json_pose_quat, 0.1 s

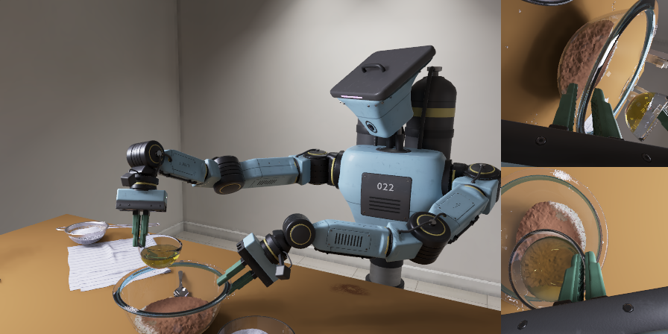R 634 -455 193, 37 18 -91, 52 -85 4, 4. L 571 -257 105, 45 -66 -61, 35 -50 80, 19. Camera 1324 209 563, -86 -46 -20, -47 88 0
{"right": {"position": [0.634, -0.455, 0.193], "rotation": [0.037, -0.939, -0.270, -0.208], "gripper": 0.004}, "left": {"position": [0.571, -0.257, 0.105], "rotation": [0.425, 0.855, 0.266, 0.128], "gripper": 0.019}}

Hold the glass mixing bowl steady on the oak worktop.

{"right": {"position": [0.633, -0.455, 0.195], "rotation": [0.039, -0.939, -0.270, -0.208], "gripper": 0.000}, "left": {"position": [0.571, -0.257, 0.106], "rotation": [0.426, 0.855, 0.266, 0.128], "gripper": 0.000}}
